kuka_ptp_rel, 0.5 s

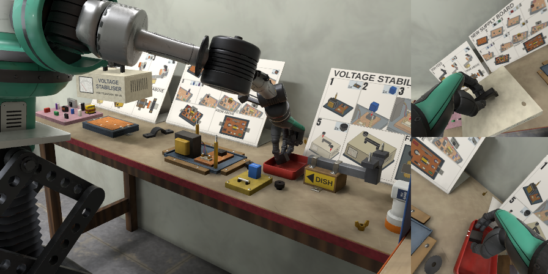R joints 73 59 -86 79 60 -36 35, 615 -357 759, 1 2 -100, 100 -1 1, 34, tips 15 22 125, 24 71 125, 7 72 125, -10 41 62, -22 40 57. L joints 91 63 -75 134 57 -92 78, 449 179 985, -1 0 -100, -98 -19 0, 8, tips 15 -36 124, 24 -59 125, 8 -59 126, -9 -34 65, -21 -40 53. Torso joints 226. Base. Camera -419 -915 1192, 73 60 -32, 64 -77 1

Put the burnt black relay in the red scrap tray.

R: PTP_REL {A1 2.97, A2 2.72, A3 1.81, A4 4.39, A5 1.71, A6 -5.53, A7 -1.34}
R: GRIP(34.2)
R: SET_ring({ring_x 0.0, ring_y -0.6, ring_z 3.4})
R: SET_little({little_x 1.1, little_y -0.5, little_z 1.6})
L: GRIP(0.0)
